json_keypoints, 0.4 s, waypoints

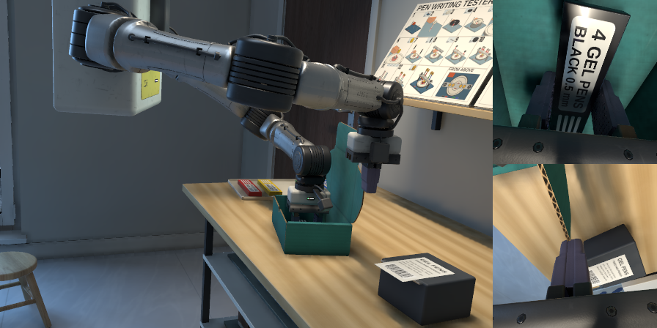R 576 -215 184, 0 0 -100, 100 10 0, 0. L 479 -26 17, 0 0 -100, -100 -9 0, 41. Base. Camera 336 -1218 422, -1 98 -21, 100 2 6
{"right": {"points": [575.6, -215.1, 303.6, 565.6, -216.1, 183.6, 585.6, -214.2, 183.6]}, "left": {"points": [479.3, -26.4, 137.4, 449.0, -29.1, 17.4, 509.8, -23.4, 17.5]}, "base": [0.0, 0.0, 0.000]}

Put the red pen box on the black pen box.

{"right": {"points": [575.9, -215.0, 303.6, 565.7, -215.9, 183.6, 586.0, -214.0, 183.6]}, "left": {"points": [479.5, -26.1, 136.8, 441.7, -29.5, 16.8, 517.5, -22.4, 16.9]}, "base": [-0.1, 0.1, 0.000]}
